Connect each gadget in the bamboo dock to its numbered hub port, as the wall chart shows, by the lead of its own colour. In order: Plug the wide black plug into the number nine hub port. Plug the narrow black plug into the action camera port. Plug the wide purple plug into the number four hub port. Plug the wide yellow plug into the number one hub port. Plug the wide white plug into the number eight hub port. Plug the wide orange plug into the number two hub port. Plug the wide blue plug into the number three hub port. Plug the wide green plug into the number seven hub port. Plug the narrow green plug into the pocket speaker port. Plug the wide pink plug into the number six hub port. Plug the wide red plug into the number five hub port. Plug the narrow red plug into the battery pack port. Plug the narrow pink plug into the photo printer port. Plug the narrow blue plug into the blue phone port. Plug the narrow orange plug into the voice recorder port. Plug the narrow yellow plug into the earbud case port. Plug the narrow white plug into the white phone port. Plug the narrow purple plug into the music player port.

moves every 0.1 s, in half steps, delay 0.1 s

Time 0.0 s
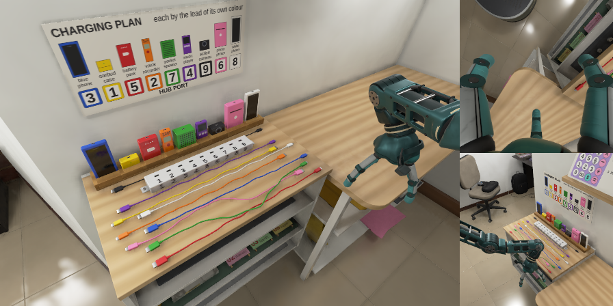C542 R605625364500600500436500577148t500416653i573542653m427542653e603548315

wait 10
R501502504507500504500t500506500i495497500m505497500
R500502508517502508500t500512500i490494500m510494500
R499498504526504512500i490494500m510494500
R500492500531506515500t500509500i491495500m509495500
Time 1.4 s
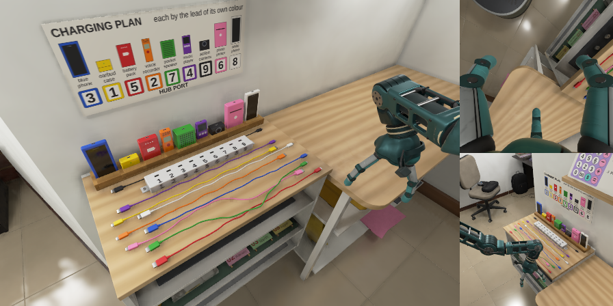C542 R605625365497600506437494577140t500422653i568539653m432539653e604552311

R499492496521504511500t500506500i491495500m509495500
Rt500505500i491495500m509495500
Rt500505500i491495500m509495500
Rt500507500i491495500m509495500
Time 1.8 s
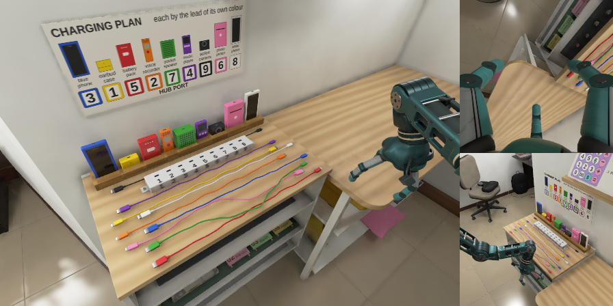C542 R605623365490597521440477577115t500432653i556532653m444532653e607559301

Rt500508500i490495500m510495500
Rt500508500i490494500m510494500
Rt500508500i490494500m510494500
Rt500508500i490494500m510494500
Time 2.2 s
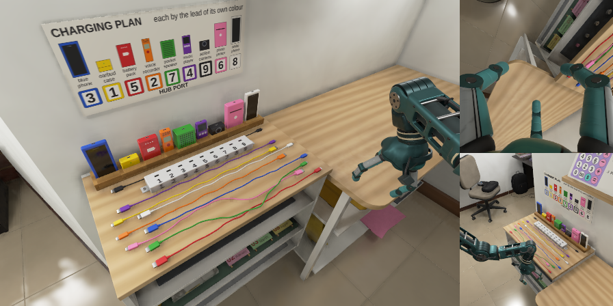C542 R605624365490597521440478577093t500441653i545526653m455526653e606559301

Rt500508500i490494500m510494500
Rt500508500i489494500m511494500
Rt500511500i489494500m511494500
Rt500512500i489493500m511493500
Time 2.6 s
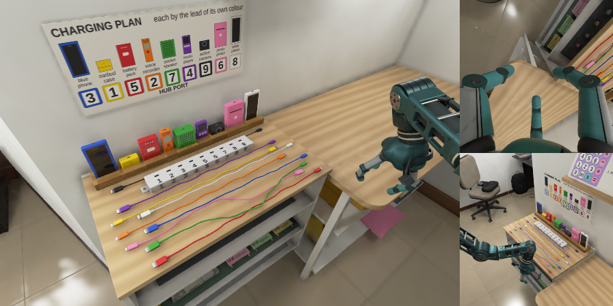C542 R605624365490597521440478577069t500450653i534520653m466520653e606559301

Rt500512500i489493500m511493500
Rt500513499i494497499m506497499
Rt500513499i495497499m505497499
Rt500513500
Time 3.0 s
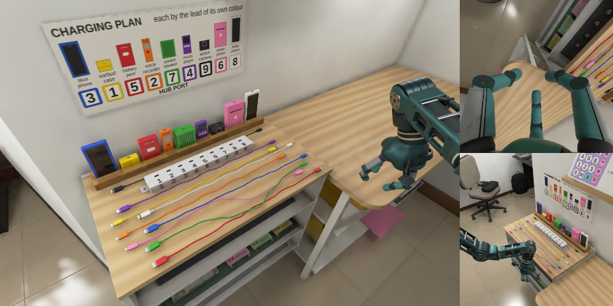C542 R605624365490597521440478577040t500465653i522512653m478512653e606559301

Rt500504498i492495497m508495497
Rt500500501i499500500m501500500
Rt500501500
R500496502505502503500t500511497i491495496m509495496
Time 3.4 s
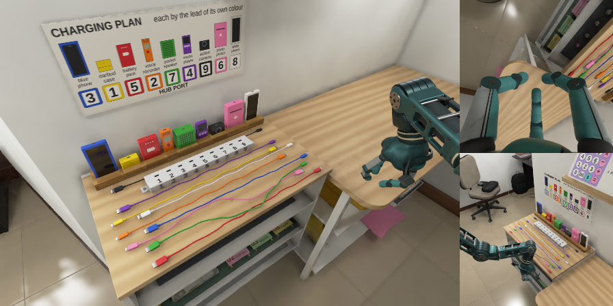C542 R605624365490597521440478577026t500475652i516509651m484509651e606559301

R500492506512506505500t500502500i501501501m499501501
R498486509519510510500t500503499i496498499m504498499
R497482511526514514500t500497502i506503503m494503503
R491474506530522519500
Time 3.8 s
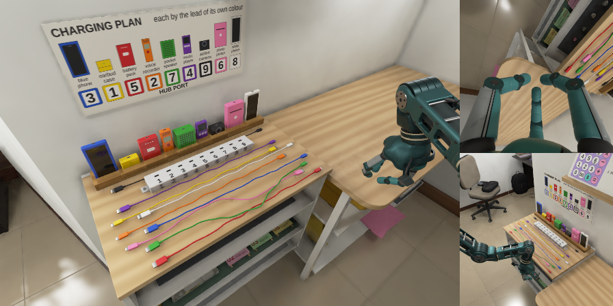C542 R604622367487595529444469577021t500479651i515509651m485509651e608561298

R486468495529530526500
R478466487526536530500
R468466481519540532500
R460466479511542534500
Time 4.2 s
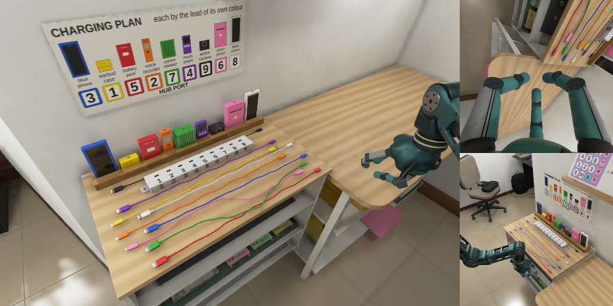C542 R601615367481583552469445577027t500478652i518511653m481511653e610567285

R453470477505542536500
R446472475497542536500
R440472474490542535500
R431472472484540535500
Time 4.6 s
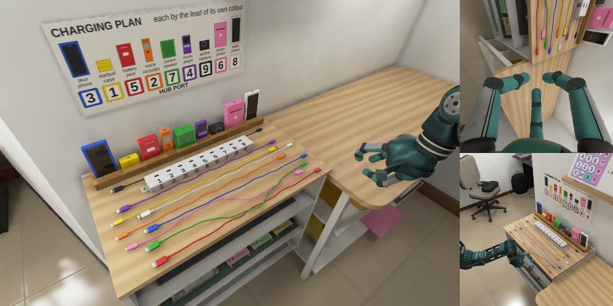C542 R591608362479576562510439578027t500478652i519511653m481511653e610570277

R424472468480536536500
R418472461473534534500
R412472456465532532500
R409472449459526527500
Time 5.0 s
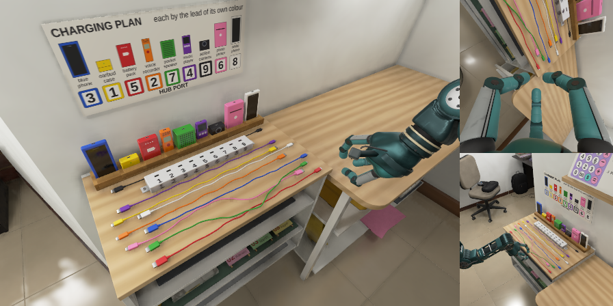C542 R574602355477579557547458578027t500478652i519511653m481511653e608570275

R405472444456520524500
R404472440455516520500
R406474437454514514500
R406474439456512513500
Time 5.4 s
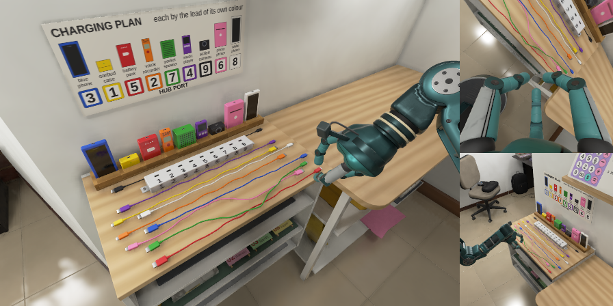C542 R554596342470589535565492576027t500478652i519511653m481511653e603569278

R401472445458512513500
R398472448460512512500
R398472450462512514500
R398476450462514514500
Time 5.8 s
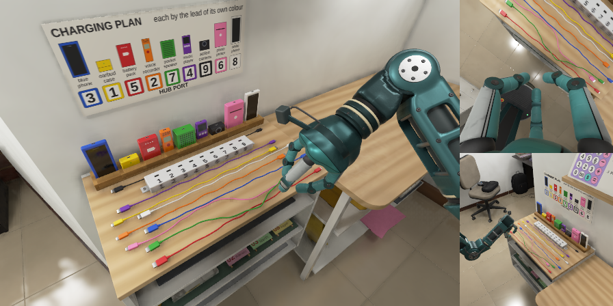C542 R529589327463593506572525565027t500478652i519511653m481511653e593566284

R396478450464514513500
R396480450466514513500
R399482453468514512500
R409488459474512513500
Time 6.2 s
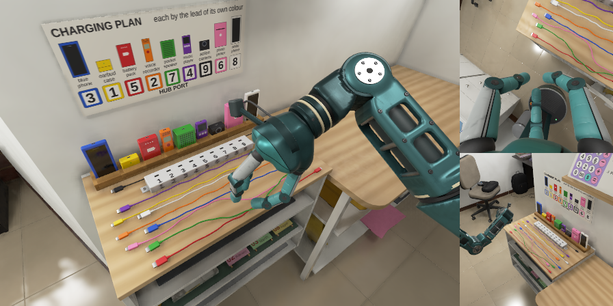C542 R509585317456589488574544551027t500478652i519511653m481511653e587564285

R423490466480510511500
R442494474485510508500
R458496482489508505500
R477498491495504503500
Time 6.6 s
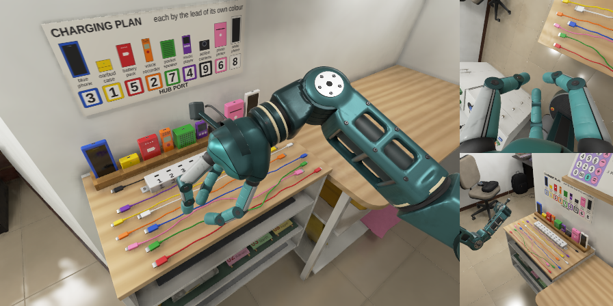C542 R491582308448582476574557535027t500478652i519511653m481511653e580562284

R493500498
hold
hold
hold
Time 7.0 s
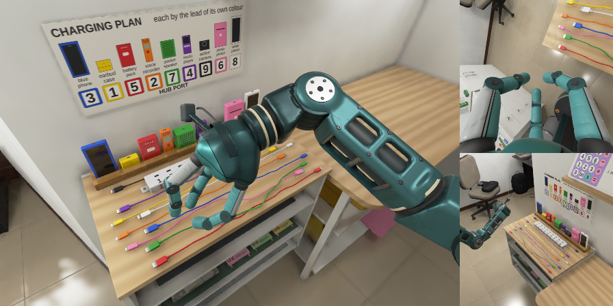C542 R489582307447581476574559533027t500478652i519511653m481511653e580562284

B500500507
B500500523
R498500499 B500500541
R497500497 B500500552
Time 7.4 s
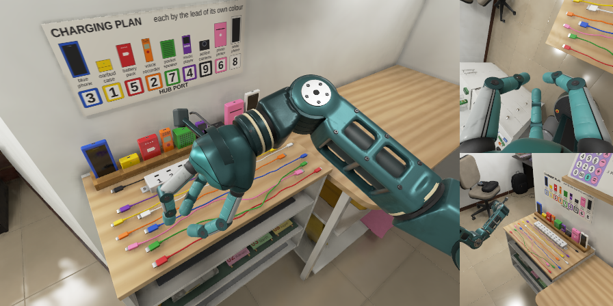C542 R487582301448581473572559537027t500478652i519511653m481511653e579562283

B500500554
B500500546
B500500530
B501500511
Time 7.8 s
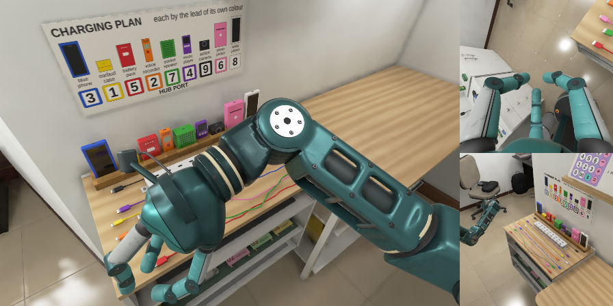C542 R478582278453581466566558548027t500478652i519511653m481511653e572562274

R503500505 B508500500
B519500498
B530500499
B541500499
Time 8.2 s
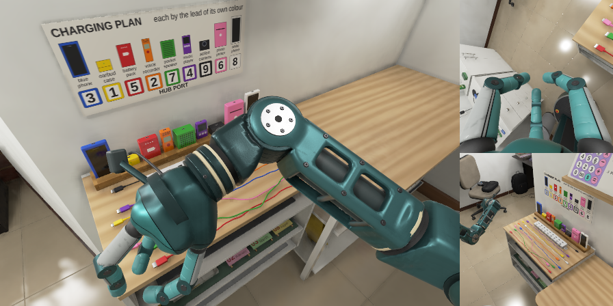C542 R476581281452581466565559548027t500478652i519511653m481511653e570562277

B550500500
B557500500
B561500500
B564500500
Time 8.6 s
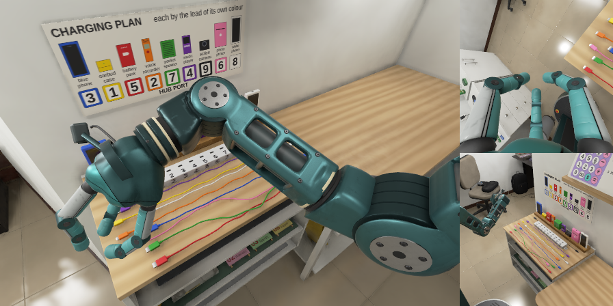C542 R457582296453581466566558547027t500478652i519511653m481511653e553562290

B565500500
B564500500
B560500500
B554500500
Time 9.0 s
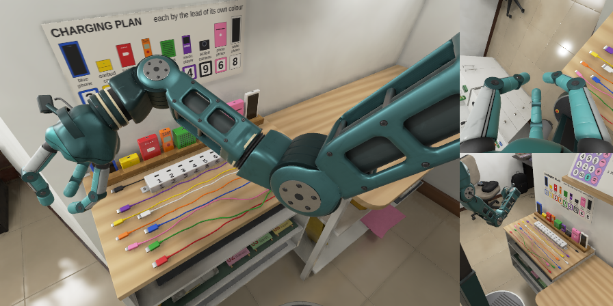C542 R435582314453581466566558547027t500478652i519511653m481511653e532562307

B546500500
B537500500
B526500500
B514500500
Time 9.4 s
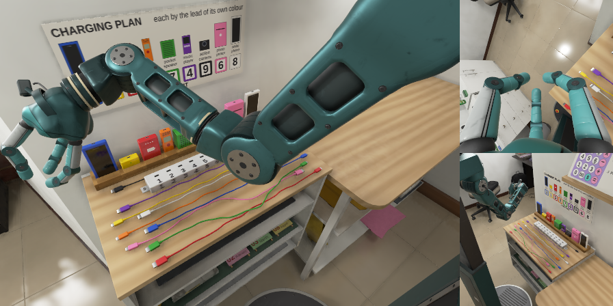C542 R420582326453581465566558547027t500478652i519511653m481511653e515562320

B505500496
R505496495 B500500484
B499500466
R503498503 B499500450
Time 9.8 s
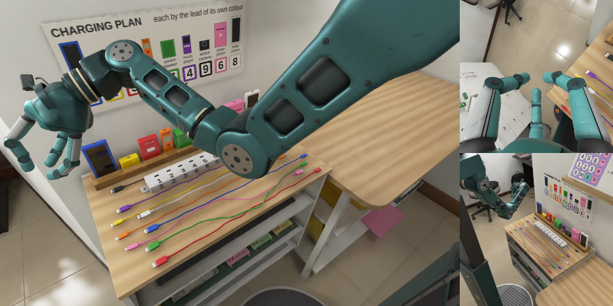C542 R421582334451581468568558544027t500478652i519511653m481511653e514562325

B500500441
B500500438
B500500441
B500500450
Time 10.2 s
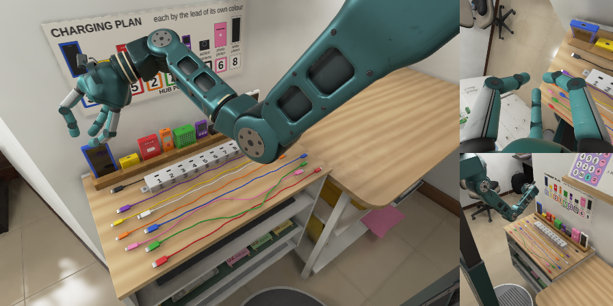C542 R430582357447581476574558533027t500478652i519511653m481511653e520561332

B500500465
B500500484
R497502497
hold
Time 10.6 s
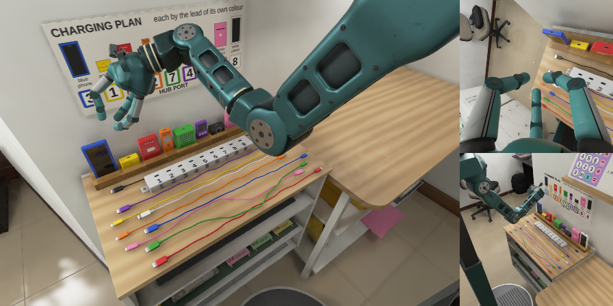C542 R437582368445581481577559526027t500478652i519511653m481511653e525561336

hold
hold
hold
R500496500505496497500t500502500i498499500m502499500
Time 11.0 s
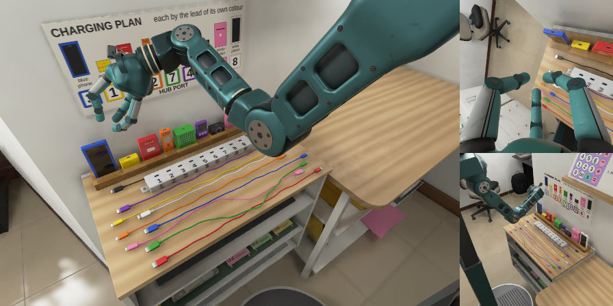C542 R436582368445581481577558526027t500478652i519511653m481511653e525562336

R496494499512490491500i497498499m503498499
R487496499519484487500t500509496i488493494m512493494
R479500499525480483500t500501500i499499500m501499500
R471504499529474478500t500507497i492495496m508495496
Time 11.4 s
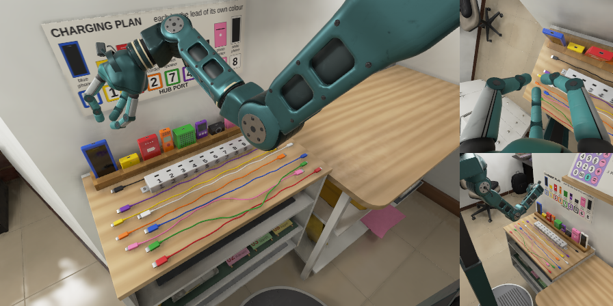C542 R435581368452587486578549539014t500483651i512507650m488507650e521560338

R465510499533468475500t500498502i504502503m496502503
R462516497533464475500t500502500i497498499m503498499
R460520498533462475500t500506498i492495496m508495496
R463524499531462478500t500498501i503502501m497502501
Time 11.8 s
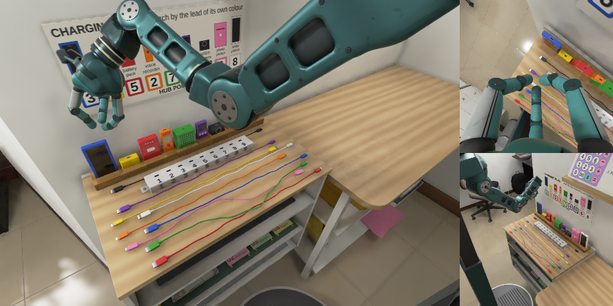C542 R428585368471596498571522567012t500484651i512507651m488507651e509551341

R465526501529462478500
R473526501524466481500
R481522499519472485500t500498501i504502502m496502502
R490518501514480490500
